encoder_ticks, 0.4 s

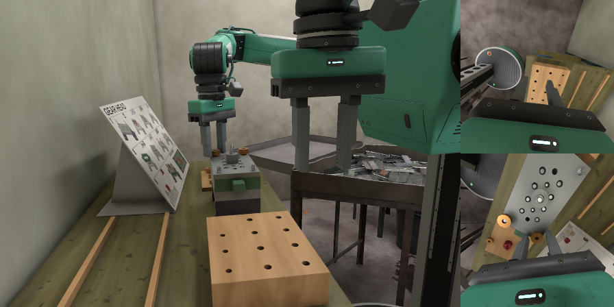R joints 102 28 -103 105 -81 80 128, 538 -67 971, -1 0 -100, 79 61 0, 36. L joints 108 69 -96 124 -79 95 -39, 456 329 1044, -1 0 -100, 100 -7 -1, 39. Torso joints 608. Camera 617 655 1141, -15 -96 -24, -99 17 -4
3209,2363,879,3248,1123,2961,3505,36,3278,2835,951,3454,1153,3132,1603,39,608

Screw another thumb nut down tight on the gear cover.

3228,2374,893,3260,1136,2981,3463,36,3279,2835,952,3455,1153,3132,1603,39,608
